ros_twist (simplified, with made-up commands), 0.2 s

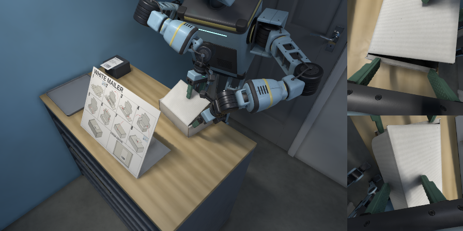R 414 59 127, 20 -9 -98, 91 -35 22, 65. L 496 154 79, -19 -48 -86, -93 36 0, 100. Base. Camera 1185 434 836, -60 -38 -71, -53 85 -2

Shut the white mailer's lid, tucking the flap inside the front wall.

right_twist: {linear: {x: 0.008, y: -0.005, z: -0.016}, angular: {x: -0.13, y: -0.40, z: 0.04}}
right_gripper: {position: 0.059}
left_twist: {linear: {x: 0.000, y: 0.000, z: 0.000}, angular: {x: 0.00, y: 0.00, z: 0.00}}
left_gripper: {position: 0.100}
cmd_vel: {linear: {x: 0.000, y: 0.000}, angular: {z: 0.00}}
